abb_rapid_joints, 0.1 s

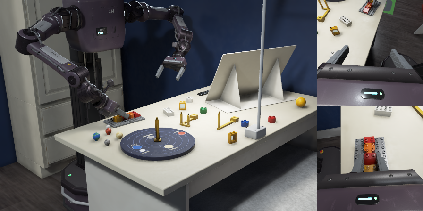R joints 70 60 -98 81 -37 38 -146, 518 -210 29, 8 77 -63, 100 -10 1, 31. L joints 26 84 -51 121 -31 21 -132, 407 166 112, 21 -79 -57, -97 -26 0, 110. Torso joints 678. Base. Camera 1842 -1196 604, -71 64 -31, 68 74 -3
T_ROB_R: MoveAbsJ [69.7,59.6,-97.7,81.1,-36.6,38.3,-146.0], vmax, fine, tool0;
T_ROB_R: g_MoveTo 30.5;
T_ROB_L: MoveAbsJ [26.5,83.5,-51.1,120.9,-31.4,21.0,-131.6], vmax, fine, tool0;
T_ROB_L: g_MoveTo 110.0;
Set_torso [677.7];
Set_base [0.0,0.0,0.0];

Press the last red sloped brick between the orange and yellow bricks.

T_ROB_R: MoveAbsJ [69.9,59.4,-98.0,81.0,-37.2,37.9,-145.9], vmax, fine, tool0;
T_ROB_R: g_MoveTo 44.5;
